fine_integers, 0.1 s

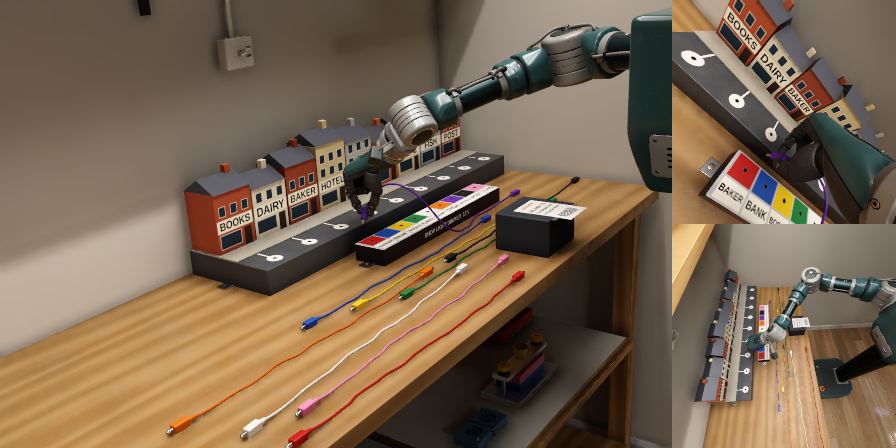R 682 -72 90, 13 -15 -98, 99 10 11, 1, tips 16 35 124, 16 57 125, 7 45 63, -10 43 55, -22 42 50. Base. Camera -221 1047 550, 62 -71 -32, -77 -64 -8
68240,-7187,9021,19820,21761,-447,77,1579,3545,12433,1595,5705,12539,683,4539,6279,-1007,4332,5541,-2200,4160,5043,0,0,0

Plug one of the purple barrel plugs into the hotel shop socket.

70172,-9771,9609,18227,21509,-1987,40,1779,5045,11833,1895,4205,11939,681,4535,6261,-1021,4359,5529,-2159,4161,5037,2,8,0
